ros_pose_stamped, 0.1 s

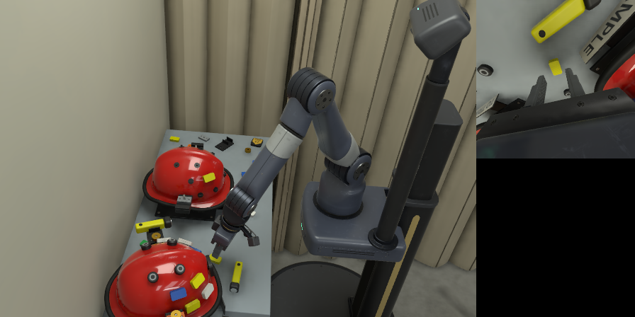R 428 226 58, 25 -9 -97, 36 93 1, 38. Base. Camera 362 1166 1125, 2 -79 -61, -100 -7 5
pose: {position: {x: 0.4279, y: 0.2260, z: 0.0582}, orientation: {x: 0.185, y: 0.974, z: -0.019, w: 0.130}}
gripper: {position: 0.0379}
base: {forward: 0.0000, left: 0.0000, turn_left: 0.000}

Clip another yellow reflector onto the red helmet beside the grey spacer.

pose: {position: {x: 0.4343, y: 0.2237, z: 0.0375}, orientation: {x: 0.180, y: 0.975, z: -0.021, w: 0.126}}
base: {forward: 0.0002, left: -0.0002, turn_left: 0.000}
